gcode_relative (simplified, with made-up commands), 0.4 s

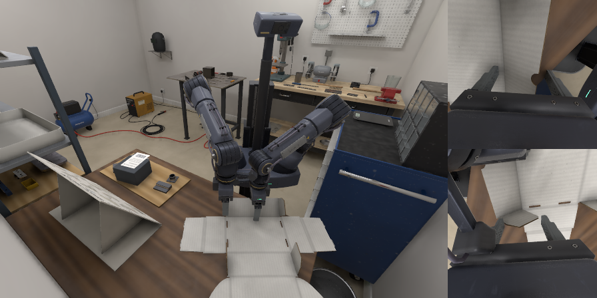R 474 -144 80, -2 0 -100, 100 6 -2, 73. L 425 -30 14, 1 0 -100, -100 -6 -1, 92. Base. Camera 986 -113 640, -84 -7 -53, -9 100 1

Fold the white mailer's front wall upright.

T1 G91 G1 X33.7 Y1.9 Z4.4 A0.0 B0.0 C0.0 S59.7
T2 G91 G1 X0.4 Y-0.5 Z5.3 A0.0 B-0.2 C0.0 S92.1
